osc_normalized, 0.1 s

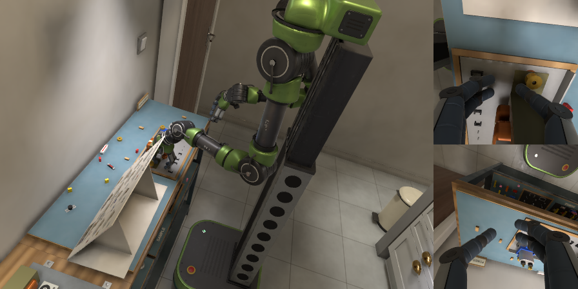R 288 -262 143, 34 0 -94, -38 91 -14, 29, tips 0 -24 145, 12 22 146, -12 22 147. L 418 76 53, 1 -7 -100, 100 3 1, 32, tips 0 24 145, 12 -25 147, -12 -25 146. Base. Camera 138 1050 1021, 5 -78 -62, -95 -23 21

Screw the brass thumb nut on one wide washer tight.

[0.000, 0.000, 0.000, 0.000, 0.000, 0.000, 0.54, 0.000, 0.000, 0.000, 0.000, 0.000, 0.000, 0.000, 0.000, 0.000, 0.014, 0.025, 0.000, 0.080, 0.005, 0.079, 0.52, 0.000, 0.000, 0.000, 0.000, 0.000, 0.000, 0.000, 0.000, 0.000, -0.002, -0.002, 0.000]
